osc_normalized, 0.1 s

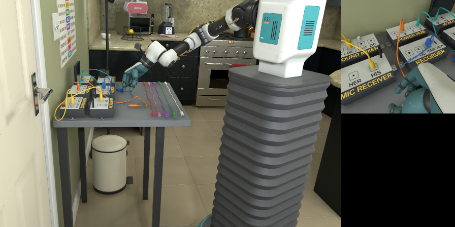R 421 -476 942, 43 36 -83, 34 -92 -22, 10, tips 15 29 124, 15 65 125, 7 44 74, -10 40 66, -21 39 59. Base. Camera 1056 767 1338, -55 -76 -34, -82 56 6

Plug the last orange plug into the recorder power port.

[-0.020, 0.006, -0.010, -0.030, -0.033, -0.102, 0.78, 0.000, 0.000, 0.000, 0.000, 0.000, 0.000, 0.000, 0.000, 0.000, 0.000, 0.000, 0.000, 0.000, 0.000, 0.000, 0.000, 0.000, 0.000]
